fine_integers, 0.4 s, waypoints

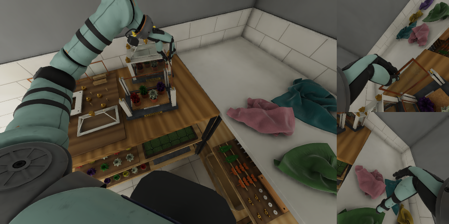R 427 -300 287, 0 0 -100, 98 20 0, 81, tips 13 -10 103, 18 89 104, 3 90 105. L 551 189 228, 7 -9 -99, -59 80 -11, 0, tips 12 -34 103, 20 -43 105, 5 -44 105. Base. Head 20 47. Camera 156 27 492, 50 23 -83, 34 -94 -6
42738,-29996,28691,19824,24351,-42,8060,1261,-1039,10328,1783,8901,10427,339,8964,10527,55150,18898,22850,-9706,29465,-1664,0,1202,-3408,10345,1996,-4291,10550,537,-4420,10454,0,0,0,3507,8194

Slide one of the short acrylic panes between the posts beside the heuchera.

42719,-29934,28712,19886,24293,29,8060,1258,-1031,10331,1785,8896,10429,337,8961,10529,55153,18908,20816,-9709,29466,-1661,0,1545,-6106,8943,1535,-2662,9735,408,-3216,9723,-14,11,-12,3484,8197
